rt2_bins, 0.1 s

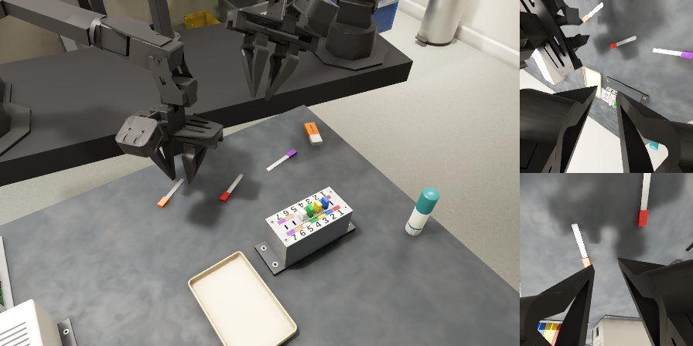R 431 -95 64, 21 -12 -97, 65 76 5, 30. L 421 59 189, 46 -40 -80, -1 89 -45, 24. Camera 878 -126 534, -63 25 -74, 37 93 -1

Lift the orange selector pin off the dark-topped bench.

0 122 122 120 135 142 121 140 129 121 127 134 116 117 163
